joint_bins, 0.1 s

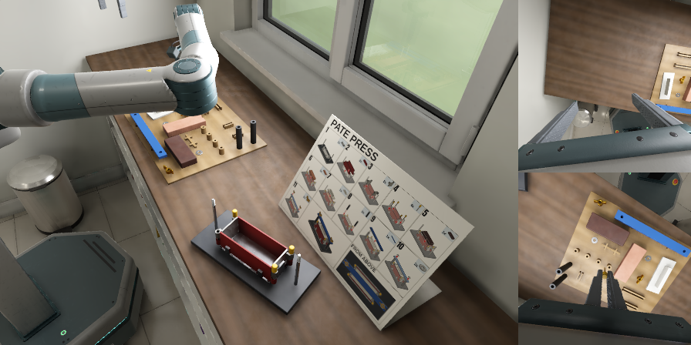R joints 94 51 -89 106 -87 93 53, 592 -300 157, 1 -1 -100, -2 100 -1, 11. L joints 109 37 -94 81 104 -99 45, 676 258 291, 0 0 -100, 0 -100 0, 128. Torso joints 660. Base. Camera -72 -1119 795, 56 48 -68, 65 -76 0

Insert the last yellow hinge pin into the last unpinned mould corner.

130 140 129 135 130 130 123 0 128 128 128 128 128 128 128 255 128 128 128 128
